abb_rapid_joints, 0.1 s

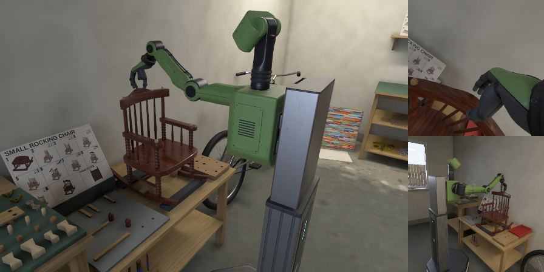R joints 82 1 48 -93 -1, 752 -163 503, 0 -2 -100, 100 1 0, 47, tips 15 16 124, 23 78 126, 6 78 126, -10 40 66. Torso joints 662. Base. Camera -270 854 838, 48 -78 -39, -84 -53 3
MoveAbsJ [82.4,0.6,47.8,-92.9,-1.4], vmax, fine, tool0;
g_MoveTo 46.7;
Set_thumb [15.4,16.1,124.3];
Set_index [23.4,78.2,125.6];
Set_middle [6.1,77.6,125.6];
Set_ring [-10.0,40.1,65.7];
Set_torso [661.7];
Set_base [0.0,0.0,0.0];

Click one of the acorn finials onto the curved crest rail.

MoveAbsJ [81.3,0.5,55.2,-97.0,-1.7], vmax, fine, tool0;
g_MoveTo 37.9;
Set_thumb [15.4,24.2,123.3];
Set_index [23.4,73.2,124.6];
Set_middle [6.1,72.6,124.6];
Set_ring [-10.0,40.2,64.7];
